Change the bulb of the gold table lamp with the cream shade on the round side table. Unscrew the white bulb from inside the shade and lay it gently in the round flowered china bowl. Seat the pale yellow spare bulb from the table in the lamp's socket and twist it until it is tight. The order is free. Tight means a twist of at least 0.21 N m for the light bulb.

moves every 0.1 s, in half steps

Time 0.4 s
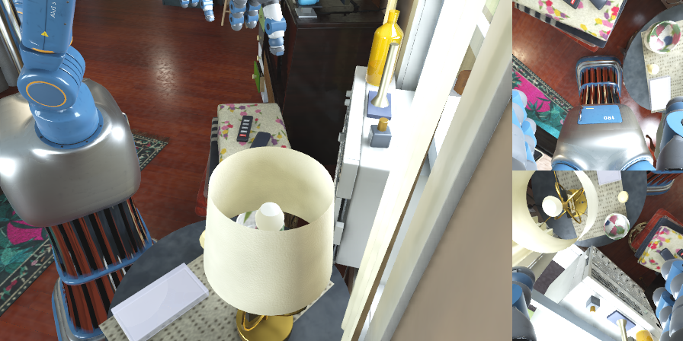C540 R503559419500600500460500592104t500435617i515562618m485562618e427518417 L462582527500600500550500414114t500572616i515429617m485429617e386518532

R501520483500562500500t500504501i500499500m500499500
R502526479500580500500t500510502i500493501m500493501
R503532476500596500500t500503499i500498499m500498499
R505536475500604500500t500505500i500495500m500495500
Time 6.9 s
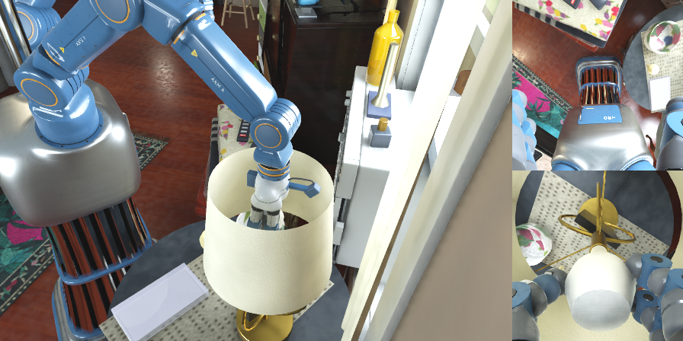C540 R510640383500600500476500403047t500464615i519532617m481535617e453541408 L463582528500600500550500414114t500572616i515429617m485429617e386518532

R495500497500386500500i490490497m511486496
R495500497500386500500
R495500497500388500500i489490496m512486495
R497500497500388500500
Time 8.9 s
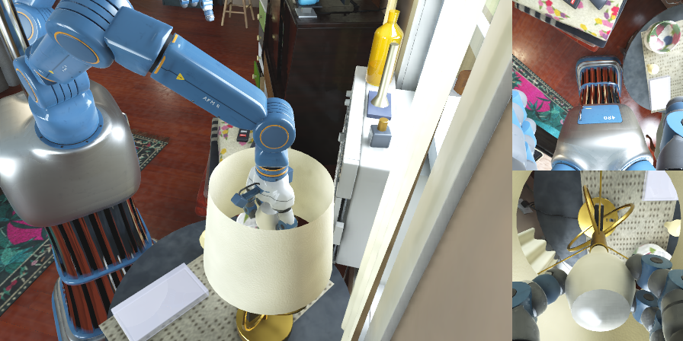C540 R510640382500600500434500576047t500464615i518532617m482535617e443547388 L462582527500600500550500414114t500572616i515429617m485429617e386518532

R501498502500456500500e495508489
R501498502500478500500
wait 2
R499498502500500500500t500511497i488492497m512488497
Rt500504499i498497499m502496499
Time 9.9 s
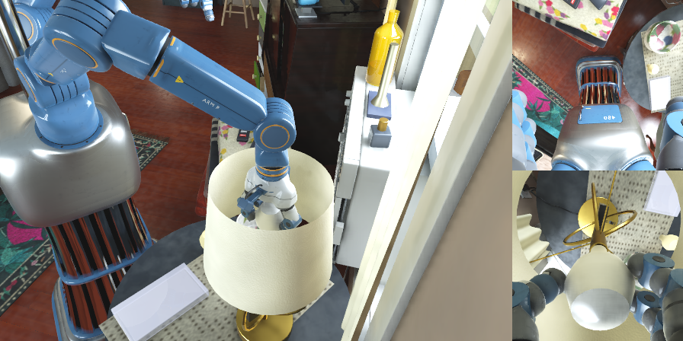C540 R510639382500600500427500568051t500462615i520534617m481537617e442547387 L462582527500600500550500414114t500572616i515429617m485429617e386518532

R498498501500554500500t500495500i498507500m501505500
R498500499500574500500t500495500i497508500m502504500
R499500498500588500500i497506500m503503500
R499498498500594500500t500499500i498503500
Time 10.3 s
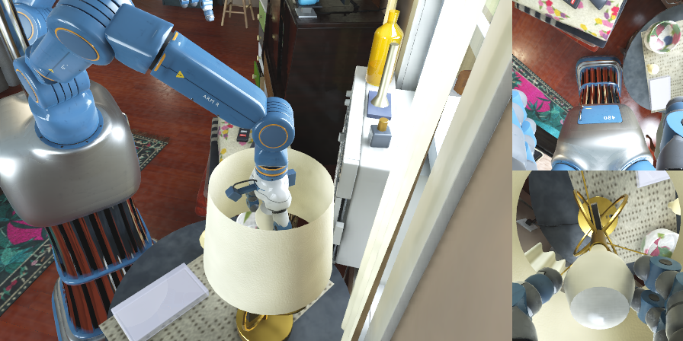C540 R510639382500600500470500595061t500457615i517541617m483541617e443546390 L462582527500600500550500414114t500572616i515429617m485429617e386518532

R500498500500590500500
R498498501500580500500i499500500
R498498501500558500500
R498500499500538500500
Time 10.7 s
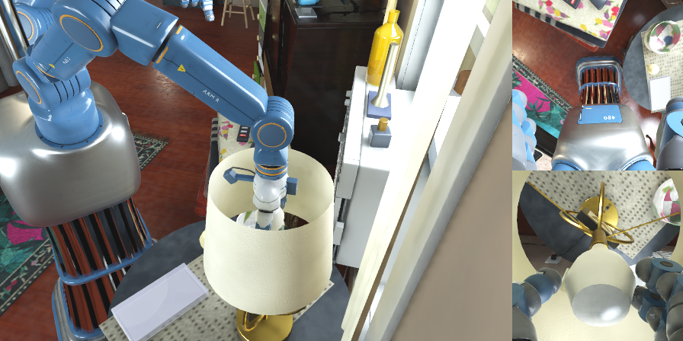C540 R509639382501600500527500596062t500457615i516541617m484541617e444544393 L462582527500600500550500414114t500572616i515429617m485429617e386518532

R499500498500520500500
hold
hold
hold
R499500502t500505500i500495500m500495500
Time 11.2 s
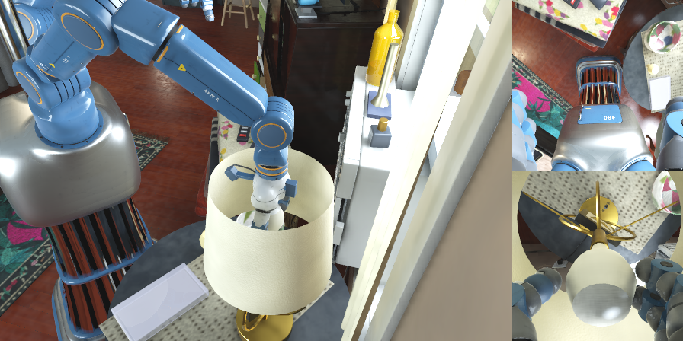C540 R509639382501600500536500593061t500457615i515541617m484541617e444544393 L462582527500600500550500414114t500572616i515429617m485429617e386518532

R499500504500498500500
R501498502i500495500
R500498500500498500500t500505500i500495500m500495500
Rt500499500i500495500m500498500
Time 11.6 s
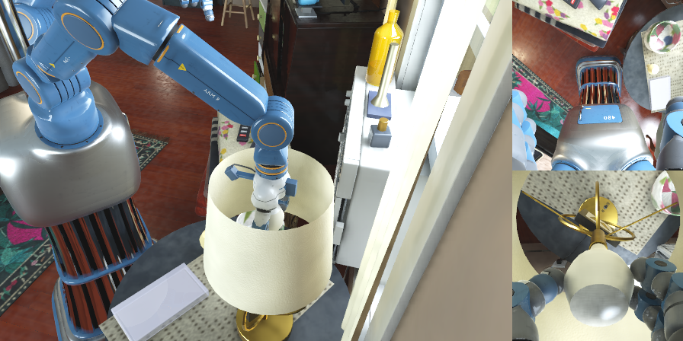C540 R510639382501600500535500594053t500461616i515537617m484537617e445544393 L462582527500600500550500414114t500572616i515429617m485429617e386518532

R500500500500496500500t500500501i500499500m501500500
R500500500500484500500t500504499i500498499m500497499
R499500498500470500500t500508499i500495499m500495499
R499498498500448500500t500511497i500493498m500493498
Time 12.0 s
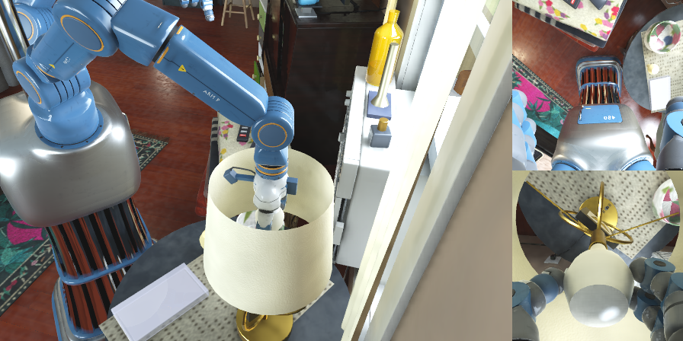C540 R510639382500600500518500598051t500462616i515536617m484536617e444544393 L462582527500600500550500414114t500572616i515429617m485429617e386518532

R500498500500428500500t500509498e493510483
R500498500500414500500t500509497i500491498m501492498
R500496500500406500500t500509498
R501494502500410500500
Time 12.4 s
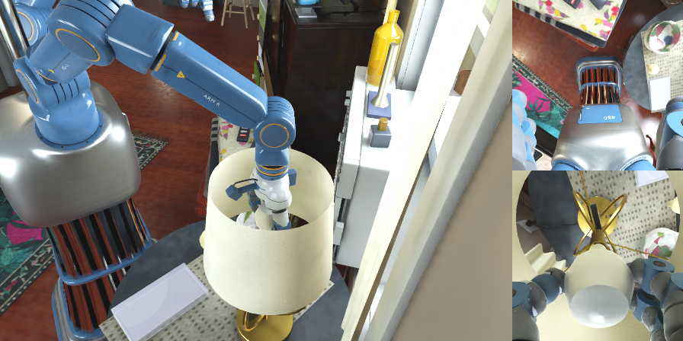C540 R510639382500600500455500589050t500463616i515536617m484536617e443546389 L462582527500600500550500414114t500572616i515429617m485429617e386519532

R501492502500422500500
R500490500500442500500
R500494500500462500500
R500498500500482500500
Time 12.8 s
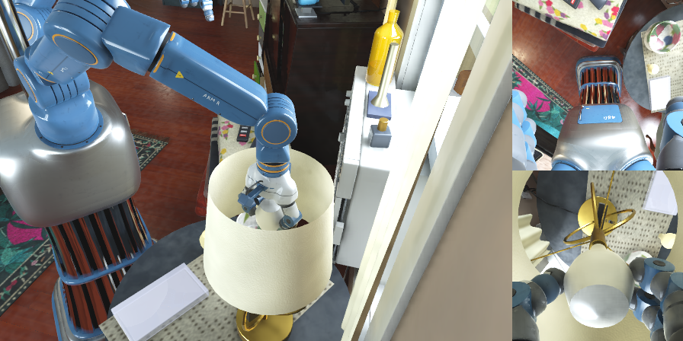C540 R510638382500600500424500566050t500463616i515535617m484536617e442547388 L462582527500600500550500414114t500572616i515429617m485429617e386518532

hold
hold
hold
R498482501
R498462501500502500500
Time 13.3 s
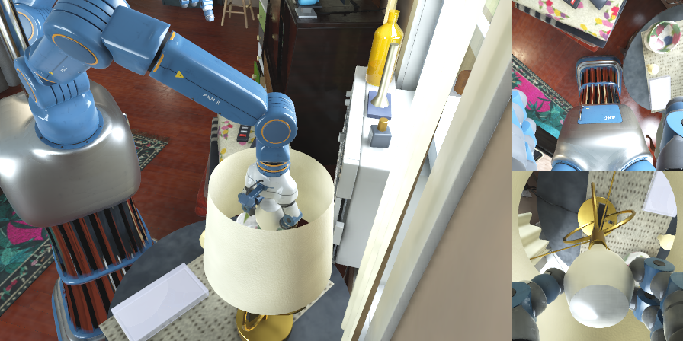C540 R510636382500600500424500565050t500463616i515535617m484536617e442546388 L462582527500600500550500414114t500572616i515429617m485429617e386519532

R497434503500506500500
R494412508500512500500
R488392516500522500500
R485382526500530500500
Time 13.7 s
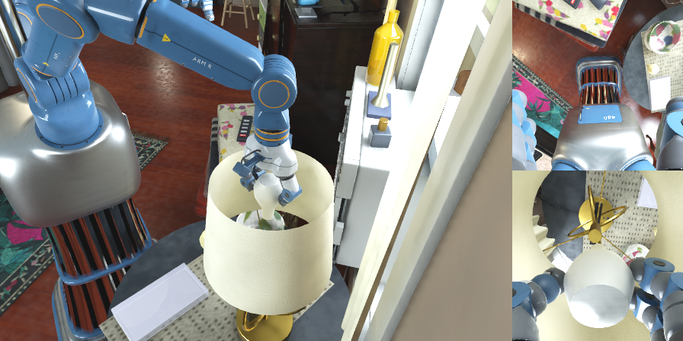C540 R509618384500600500431500572050t500463616i515535617m484536617e436537393 L462582527500600500550500414114t500572616i515429617m485429617e386519532

R481378535500540500500
R480384546500548500500
R485400567501554502500
R492420590501556502500
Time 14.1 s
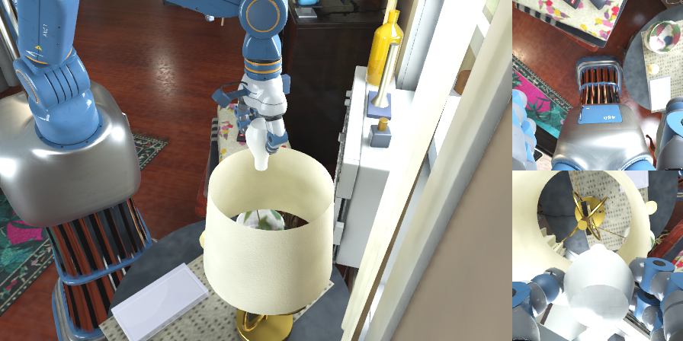C540 R505594395500600500460500591050t500463616i515535617m484536617e429525403 L462582527500600500550500414114t500572616i515429617m485429617e386519532

R502446610500556500500
R507474621500554500500
R512504622502556499500e521504513
R512532615502558499500e531512507
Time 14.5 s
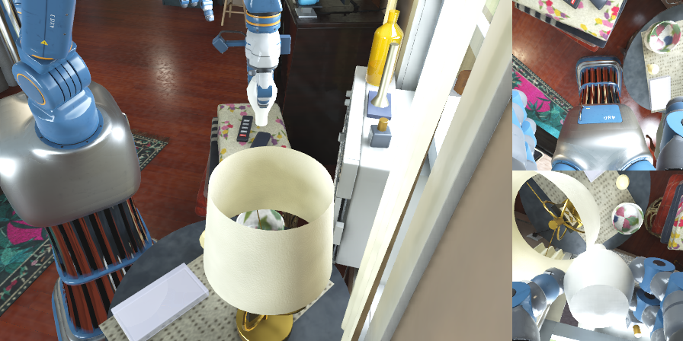C540 R505587420501600500500500600050t500463616i516535617m484536617e429523408 L462582528500600500550500414114t500572616i515429617m485429617e386518532

R510564595500560500500
R508592575500562500500
R505612551502560499500
R502622529502556499500
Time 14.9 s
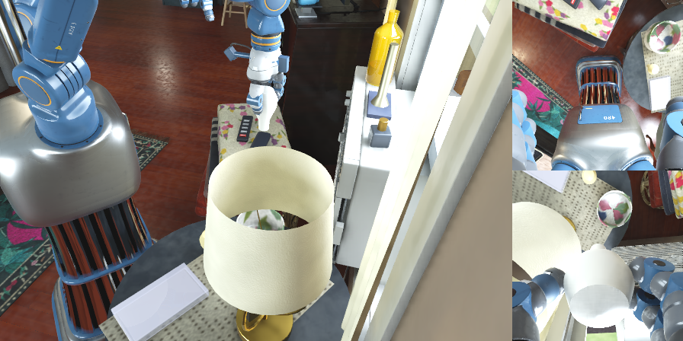C540 R507606437500600499544501590050t500463616i516535617m485536617e439528410 L462582528500600500550500414114t500572616i515429617m485429617e386518532

R500626515502552499500
R498626509502550499500
R499626511499548498500e552548499
R498624513499548498500
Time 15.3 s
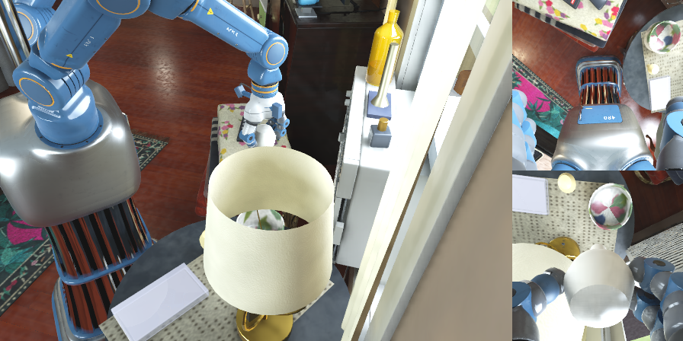C540 R507634440500600500574500567050t500463616i516535617m485536617e450537410 L462582527500600500550500414114t500572616i515429617m485429617e386518532

R498624520502550499500
R499624525500550500500
R499622532499548498500
R497620539499548498500
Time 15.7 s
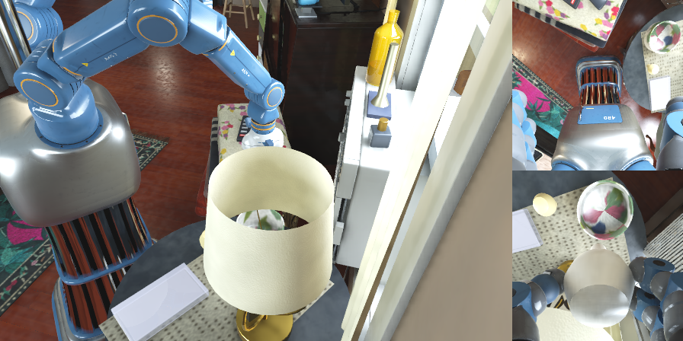C540 R507661446500600500593500536050t500463616i516535617m485536617e463551416 L462582527500600500550500414114t500572616i515429617m485429617e386518532

R498618540499546498500e550576550
R499616538499542498500
R500606529499532498500
R500590521501522498500
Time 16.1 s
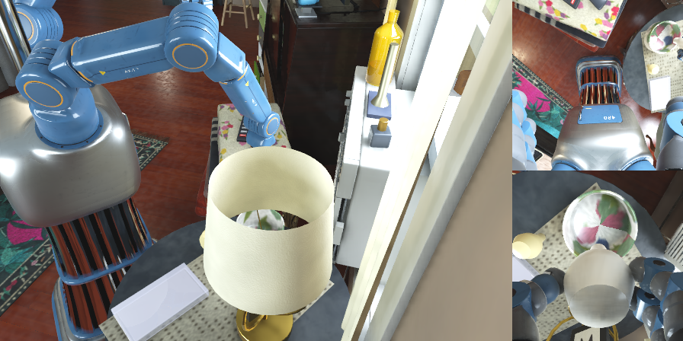C540 R507686454500600499600500506050t500463616i516535617m485536617e473568427 L462582527500600500550500414114t500572616i515429617m485429617e386518532

R499564511502512499500
R499540502500504500500
R500520500
hold
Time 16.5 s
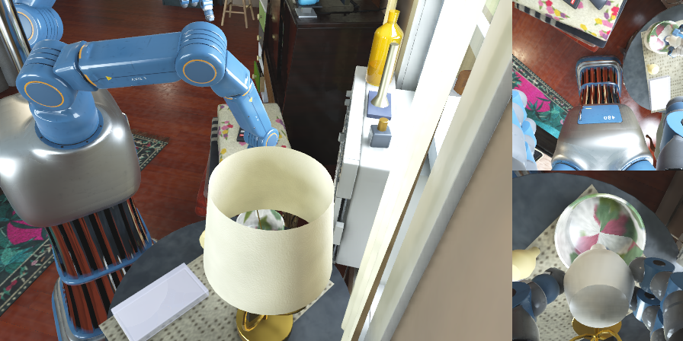C540 R506697456500600500600500500050t500463616i516535617m485536617e475576431 L462582527500600500550500414114t500572616i515429617m485429617e386518532

hold
hold
hold
hold
R499514498
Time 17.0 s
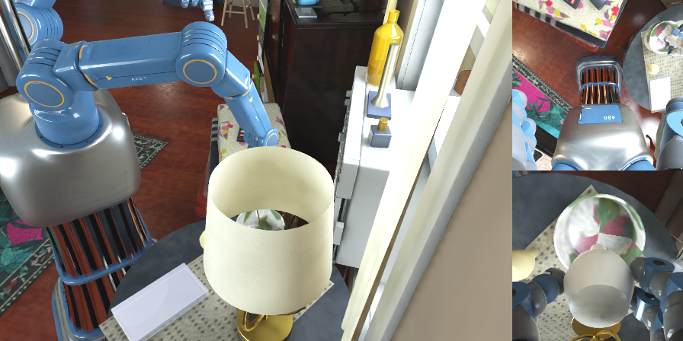C540 R507697456500600500600500500050t500463616i516535617m485536617e475576431 L462582527500600500550500414114t500572616i515429617m485429617e386518532

R498532499
R498552499
R499570498
R499584498
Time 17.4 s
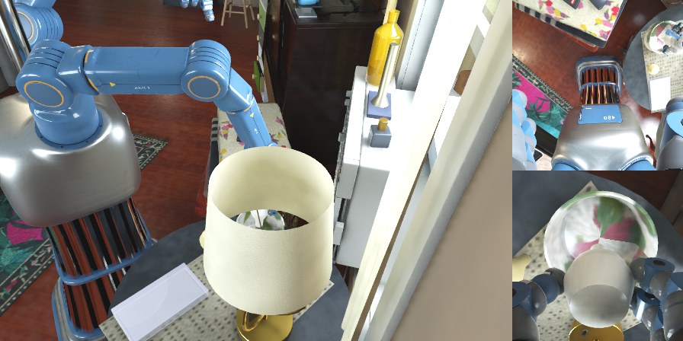C540 R506710455500600500600500501050t500463616i516535617m485536617e476586433 L462582527500600500550500414114t500572616i515429617m485429617e386518532

R498586499
R498574501
R500556500e494554500
R500534500
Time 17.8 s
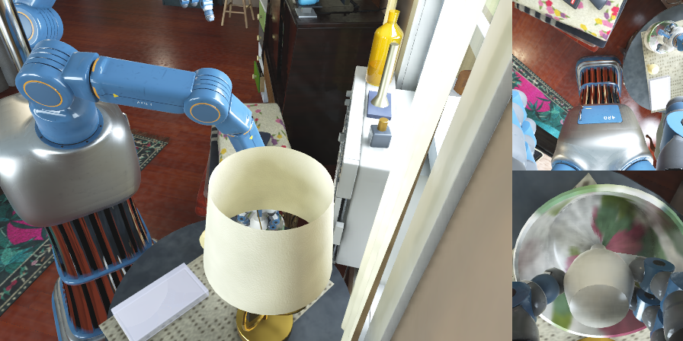C540 R506725455500600500600500500050t500463616i516535617m485536617e476602434 L462582527500600500550500414114t500572616i515429617m485429617e386518532

R500520500
R500508500
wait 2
Rt500507498i499494499m500495499
Rt500502500i500498500m500498500
Rt500499500i500501500m500501500
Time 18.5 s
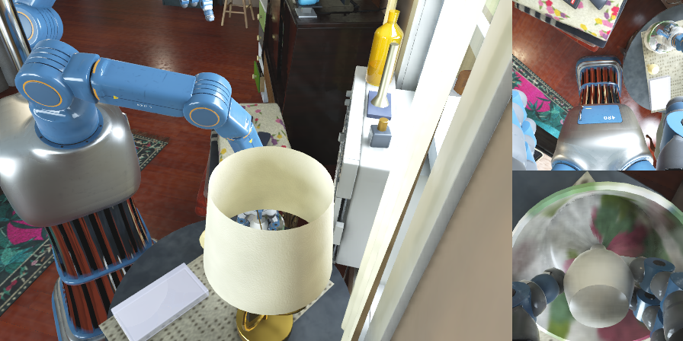C540 R506727455500600500600500501052t500462616i516536617m484536617e476604434 L462582527500600500550500414114t500572616i515429617m485429617e386518532

Rt500499500i500501500m500501500
Rt500498500i500502500m500502500
Rt500498500i500502500m500502500
Rt500495500i500506500m500505500
Ri500505500
Rt500497500
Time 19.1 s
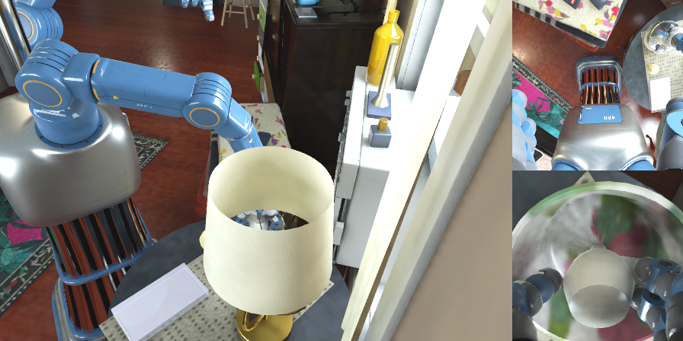C540 R506727455500600500600500500061t500457616i516541617m484541617e476604434 L462582527500600500550500414114t500572616i515429617m485429617e386518532

R500492500t500497500i500504500m500504500
R500478500t500492500i500509500m500509500
R500460500t500487500i500513500m500514500
R500440500
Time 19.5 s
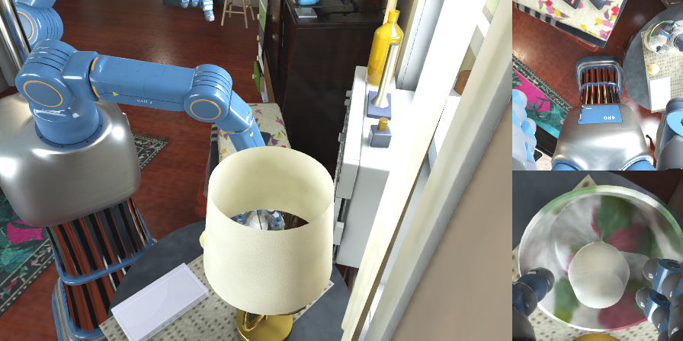C540 R506721455500600500600500500079t500448616i516550618m484550617e476600434 L462582527500600500550500414114t500572616i515429617m485429617e386518532

R493426496500504500500
R476424490500512500500
R449440482500524500500
R419470472501542502500
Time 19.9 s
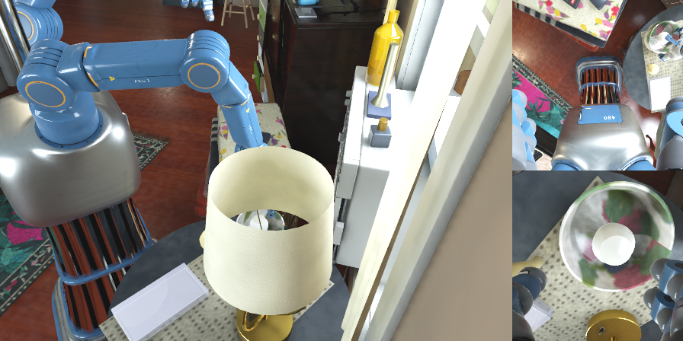C540 R498707453501600500599499487089t500443616i516555617m484555617e476582435 L462582527500600500550500414114t500572616i515429617m485429617e386518532

R397496464501552502500
R392504461501556502500
R401504463500552500500
R415504467498544501500
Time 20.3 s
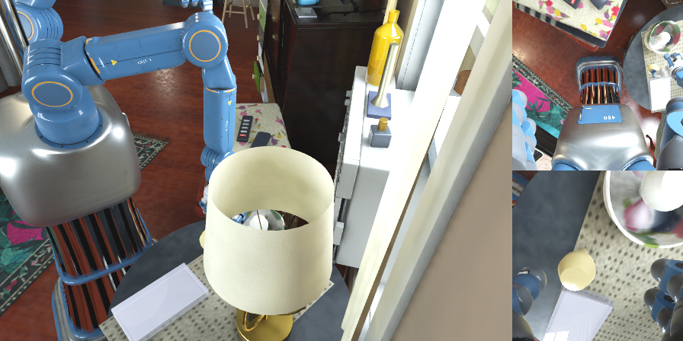C540 R476707444500600500586500449089t500443616i516555617m484555617e475576450 L462582528500600500550500414114t500572616i515429617m485429617e386518532

R434502474498534501500e495512539
R454502480500524500500e498510521
R474502489500514500500e499510511
R489502497500506500500
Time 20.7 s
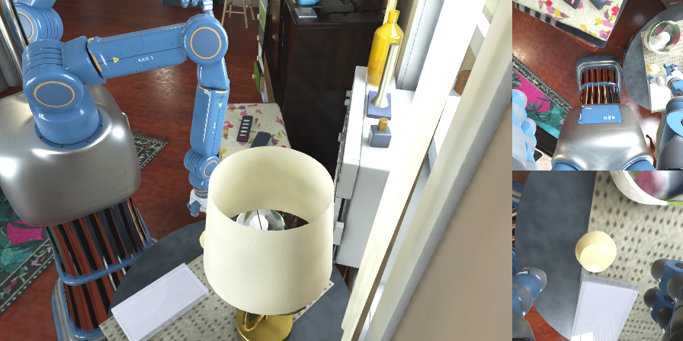C540 R468708441500600500577500436089t500443616i516555617m484555617e474578456 L462582527500600500550500414114t500572616i515429617m485429617e386518532

R496500499
hold
hold
R498512501t500505500i500495500m500494500
R498528501
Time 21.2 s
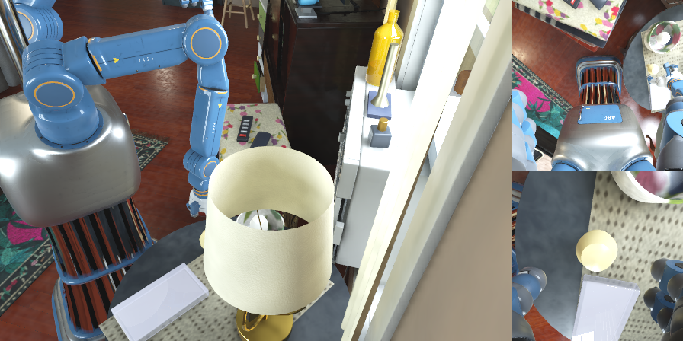C540 R468709441500600500577500436088t500444616i516554617m484555617e474579456 L462582527500600500550500414114t500572616i515429617m485429617e386518532

R498544501t500505500
R498556501t500505500i500495500m500494500
R498562501t500505500i500495500m500494500
R500558500t500505500i500495500m500494500
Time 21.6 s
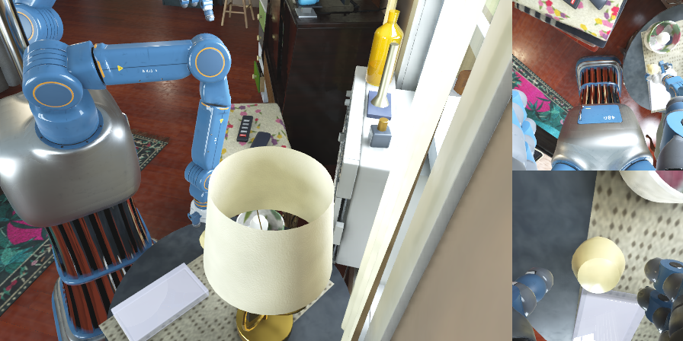C540 R467720441500600500577500436075t500450616i516549617m484548617e475591457 L462582527500600500550500414114t500572616i515429617m485429617e386518532

R500544500500500500500t500505500i500495500m500495500
R498530501t500505500i500495500m500495500
R498514501t500505500i500495500m500495500
Rt500505500i500495500m500495500
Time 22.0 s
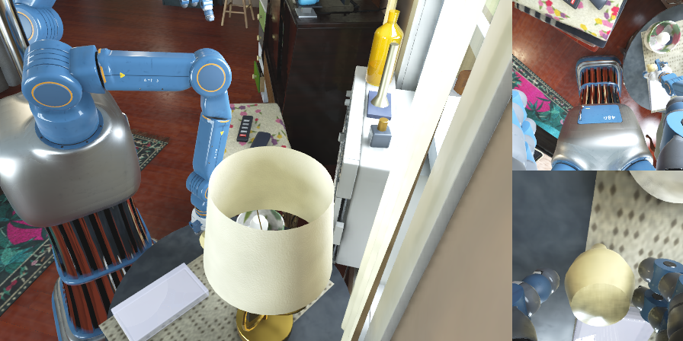C540 R467728441500600500577500436065t500455616i516543617m484542617e475598456 L462582527500600500550500414114t500572616i515429617m485429617e386518532

Rt500505500i500495500m500495500
Rt500505500i500495500m500495500
Rt500505500i500495500m500495500
Rt500505500i500495500m500495500
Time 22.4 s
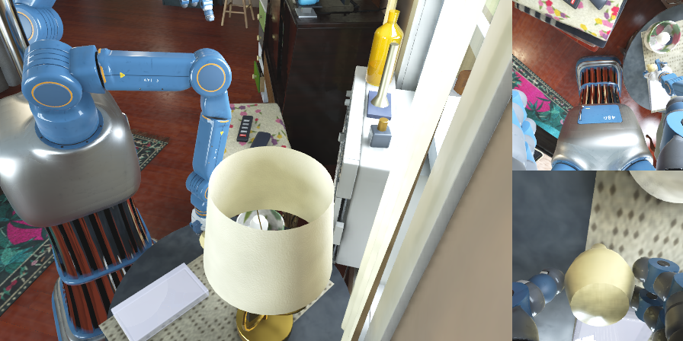C540 R467728441500600500577500436054t500461616i516538617m484537617e475598456 L462582527500600500550500414114t500572616i515429617m485429617e386518532

Rt500503500i500495500m500495500
Rt500502500i500499500m500499500
Rt500505499i500496499m500497499
R500500500t500509497i500494498m501494498
R500498500t500510497i500493498m501493498
R500484500t500510497i499492498m500492498
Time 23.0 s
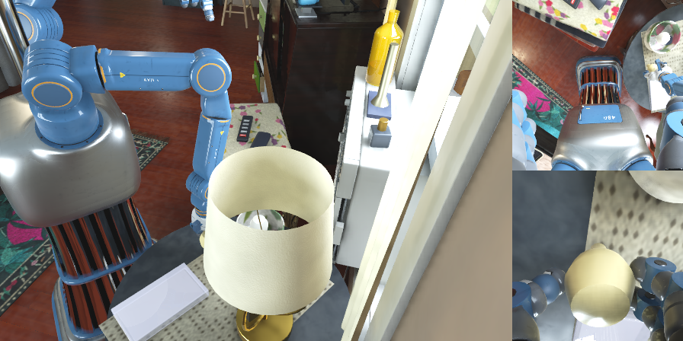C540 R467727441500600500577500436050t500463615i516536617m485536617e475598456 L462582527500600500550500414114t500572616i515429617m485429617e386518532

R502464499e501464504
R506438498t500509498e500440500
R508416498e499414490
R514396498e493392477
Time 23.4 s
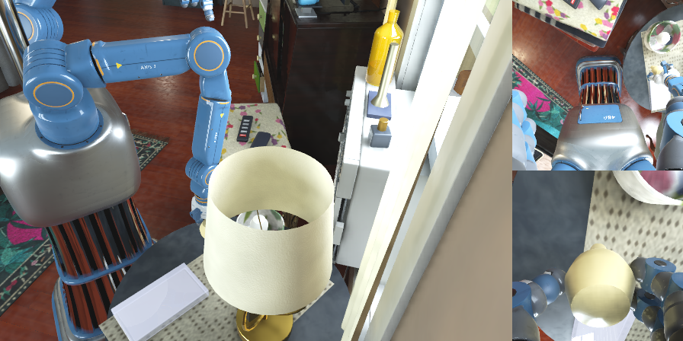C540 R469712441500600500577500436050t500463615i516536617m484536617e475585456 L462582527500600500550500413114t500572616i515429617m485429617e386518532

R518384497e485378463
R520380496501494502500e474372449
R522378496501486502500e462372436
R522378496500476500500
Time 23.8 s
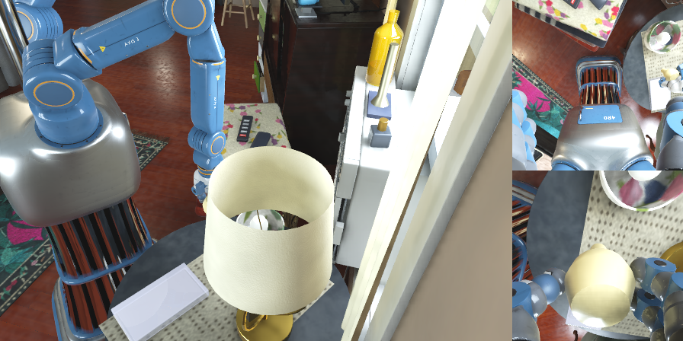C540 R473686440500600500581500441050t500463615i515536617m484536617e469557446 L462582528500600500550500414114t500572616i515429617m485429617e386518532

R522378496500466500500
R524378495500458500500e425404383
R527376492498450501500e418420393
R525376492499444502500
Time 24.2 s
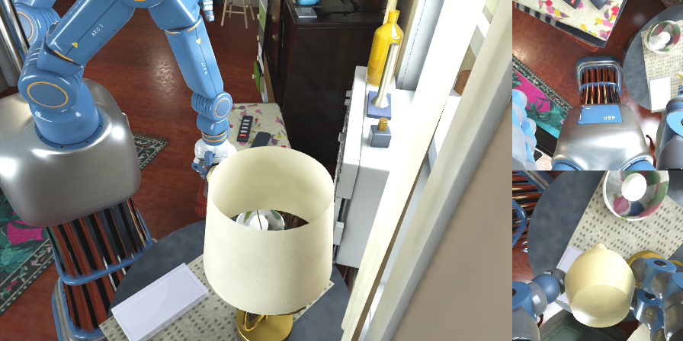C540 R478659439501600500596499471050t500463615i515536617m484536617e454536424 L462582527500600500550500414114t500572616i515429617m485429617e386518532

R524376495501440502500
R524378495500438500500
R524378495500436500500
R524378497501436502500
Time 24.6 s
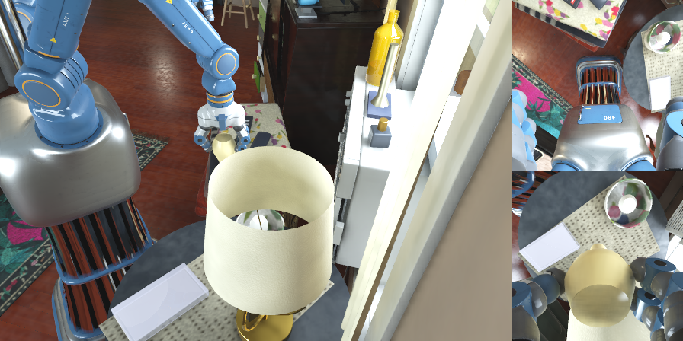C540 R483632438501600500598499518050t500463615i515536617m484536617e436524415 L462582527500600500550500414114t500572616i515429617m485429617e386518532

R526376496501436502500
R527376492501434502500
R528378488501432502500
R530382476500428500500
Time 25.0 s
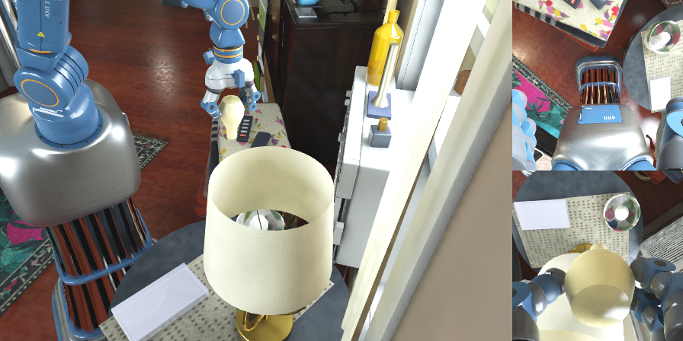C540 R489606436500600500578500563050t500463615i515536617m484536617e424517415 L462582527500600500550500414114t500572616i515429617m485429617e386518532

R532388461500424500500
R537406437501418502500
R541426414501418502500
R542458396500422500500
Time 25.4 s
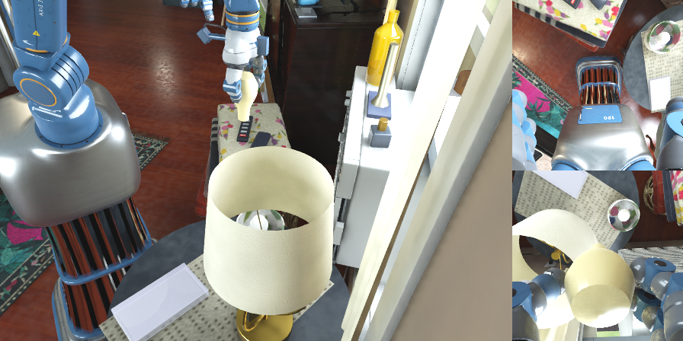C540 R497587421500600500529500596050t500463615i515536617m484536617e421517414 L462582527500600500550500414114t500572616i515429617m485429617e386518532

R541488385500428500500
R538516384500428500500m502492498
R535536387500426500500
R529564401499426498500
